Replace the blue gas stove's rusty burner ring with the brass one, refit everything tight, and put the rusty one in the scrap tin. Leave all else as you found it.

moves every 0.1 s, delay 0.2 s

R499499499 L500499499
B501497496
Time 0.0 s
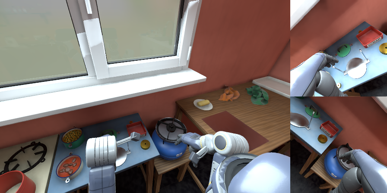C535 R541630323500600500455500590096t515488623i521606624m504606625r487607622l472604602e543638257 L458621317500600500545500411096t515512623i521394624m504394625r487393622l472396602e477624239 E473534

B502488486
B504477472
L503500501 B506466458
B508456447
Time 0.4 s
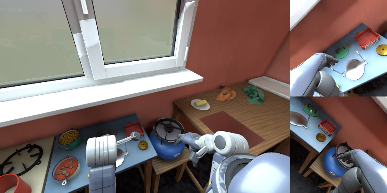C535 R542629323500600500455500590096t515488623i521606624m504606625r487607622l472604602e545638258 L459621317501600500545500411096t515512623i521394624m504394625r487393622l472396602e479624240 E473534

B508449438
B508444432
B508442429
B509441428
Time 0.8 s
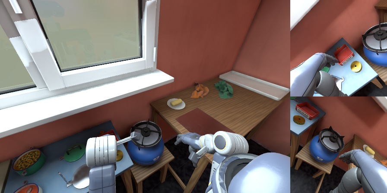C535 R542630323500600500455500590096t515488623i521606624m504606625r487607622l472604602e544638256 L459621317500600500545500411096t515512623i521394624m504394625r487393622l472396602e477624238 E473534

B508443429
B508446434
B507453443
B507461453
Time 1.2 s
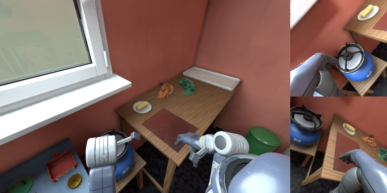C535 R541630323500600500455500590096t515488623i521606624m504606625r487607622l472604602e543638256 L458621316500600499545500411096t515512623i521394624m504394625r487393622l472396602e477624238 E473534

B505471464
B503482477
R498499498 B501493491
hold
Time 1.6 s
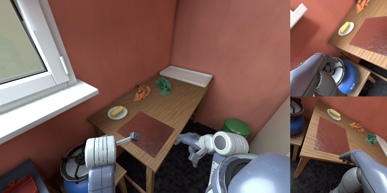C535 R540630322499600500455500589096t515488623i521606624m504606625r487607622l472604602e541638256 L458621316500600499545500411096t515512623i521394624m504394625r487393622l472396602e475624238 E473534

hold
hold
hold
hold
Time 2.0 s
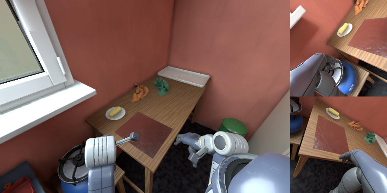C535 R541629323500600500455500589096t515488623i521606624m504606625r487607622l472604602e544638257 L458621317500600500545500411096t515512623i521394624m504394625r487393622l472396602e477624239 E473534

hold
hold
hold
E508503
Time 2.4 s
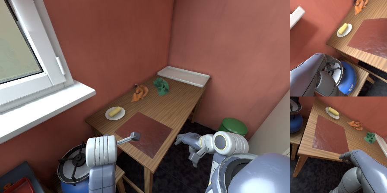C535 R541630323500600500455500590096t515488623i521606624m504606625r487607622l472604602e543638257 L458621317500600500545500411096t515512623i521394624m504394625r487393622l472396602e477624239 E473534

E532511
E565523
E595534
E613541
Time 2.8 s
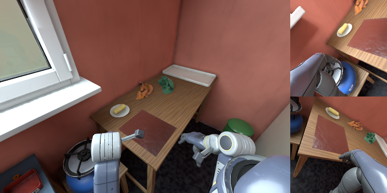C537 R552629317500600500466500594096t515488623i521606624m504606625r487607622l472604602e547637251 L469620321500600500534500406096t515512623i521394624m504394625r487393622l472396602e479623241 E480537

E612541
E593534
E559521
hold
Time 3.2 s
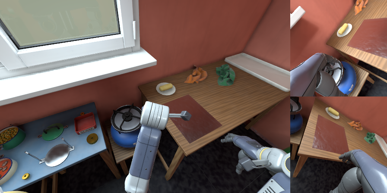C547 R588624283500600500512500599096t515488623i521606624m504606625r487607622l472604602e553633227 L516616324500600500488500401096t515512623i521394624m504394625r487393622l472396602e488619249 E507547

hold
hold
hold
hold
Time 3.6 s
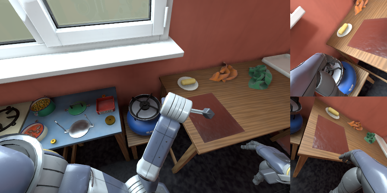C549 R593624274500600500522500597096t515488623i521606624m504606625r487607622l472604602e553632221 L525615322500600500478500402096t515512623i521394624m504394625r487393622l472396602e490618250 E513549

hold
R490501509500501500500t500503501i500497501m500497500r500497500l500498501 L488503498500502500500
R480503519500503499500t500511501i500489501m500488500r500488500l500491504 L476508498500504500500
R472504526500504498500t500512501i500489501m500488500r500488500 L466512498500505500500
R467505531500504498500t500512500i500488500m500488500r500489500 L460514497500506500500
R465506534500504499500t500511500i500489500m500488500r500488500l501493503 L456514496500507500500
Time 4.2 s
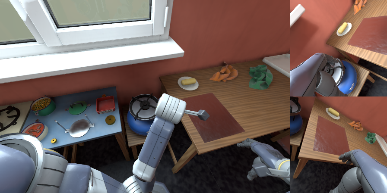C549 R588625280500600500525500597089t515495625i521598626m504599625r488599622l472599605e546632224 L519618321500600500474500403096t515512623i521394624m504394625r487393622l472396602e483623250 E513549

R465507535500504499500t500512500i500489500m500488500r500488500l501486503 L456515496500507500500
R465507535500505499500t500513500i500489500m500488500r500488500l501480503 L456516496500507500500
R465507535500505499500t500512500i500489500m500488500r500488500l500485501e541500501 L456516496500507500500
R465507535500505499500t500510500i500488500m500488500r500488500l500489500e557497515 L456515496500507500500
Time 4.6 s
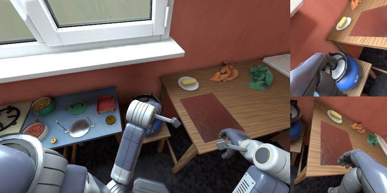C549 R571628297502600498532501595056t515511624i521583626m504582625r488583622l473582609e546632223 L498625320500600500463500407096t515512623i521394624m504394625r487393622l472396602e465630249 E513549

R465507535500505499500t500509500i500489500m500490500r500490500l500497500e559492531 L457515496500507500500
R465507535500505499500t500507500i500494500m500495500l500496500e547487543 L461514496500506500500
R464506535500505499500t500503500i500497500m500497500r500497500e530485549 L467512497499505500500
R463506535500505500500t500499500i500498500m500499500e515484552 L473509497499504500500
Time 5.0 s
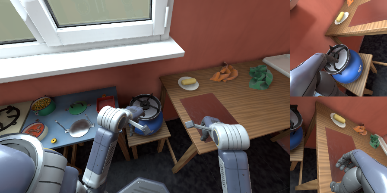C549 R558631311504600497538501592034t515522625i521570626m504570625r488571622l473573609e570629235 L481631318499600501454500411096t515512623i521394624m504394625r487393622l472396602e439632245 E513549

R463507535501504500500t500505499i500495499m500497499e504484551 L480507497500503500500
R464506535501504499500t500502500i500499500m500499500 L490504498e482495495
R465506535500505499500i500501500
R465507534500505500500 L500500499
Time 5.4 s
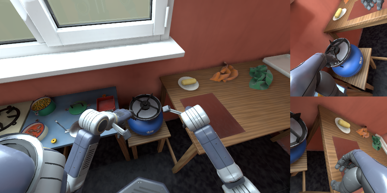C549 R543635327506600496545501589027t515525624i521566625m504568625r488569622l473571609e573621258 L471635318500600500450500414096t515512623i521394624m504394625r487393622l472396602e426629241 E513549

R465507534500504500500
R465506535500504499500
R465506535501504499500
R466507534501505499500
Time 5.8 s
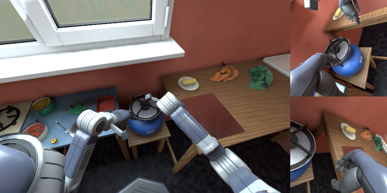C549 R527638343507600495552501586028t515525624i521568626m504568625r488569622l473571609e563613276 L470635317499600500450500414096t515512623i521394624m504394625r487393622l472396602e426629241 E513549

R467507534500505499500e466473528
R470509530500504500500
R476511525501503500500
R487516514
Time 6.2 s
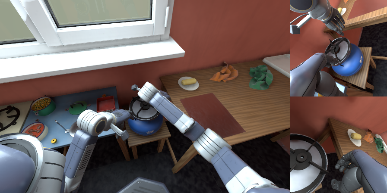C549 R512641358508599493558501581028t515525624i521568626m504568625r488569622l473571609e548602288 L470635317500600500450500414096t515512623i521394624m504394625r487393622l472396602e426629241 E513549

R497518504
R502512500
R502504499500500500500
hold
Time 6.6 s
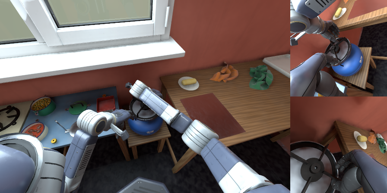C549 R507648364508599494560500580028t515525624i521568626m504568625r488569622l473571609e542600289 L470635317500600500450500414096t515512623i521394624m504394625r487393622l472396602e426629241 E513549

hold
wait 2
R501499498 L501499498
R502499498
hold
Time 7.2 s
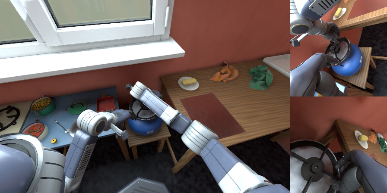C549 R507649364508599493560500580028t515525624i521568626m504568625r488569622l473571609e542600289 L470635317500600500450500414096t515512623i521394624m504394625r487393622l472396602e426629241 E513549

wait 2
Lm500501500
Li498500500m500515500r500508501l500501501
Li496500500m500547485r500538496l502520507
Li495500500m501555465r502563471l505552499
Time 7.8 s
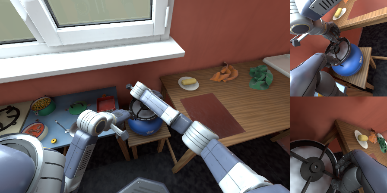C549 R507648363508599493560500580028t515525624i521568626m504568625r488569622l473571609e542600288 L471635317500600500450500414096t515512623i521394624m504395625r487393622l472396602e426629241 E513549

Lm502543453r502554450l507563471
Li498500500m502518464r502528451l505543452
Lr501505472l502514460
Lm501501494l500500484
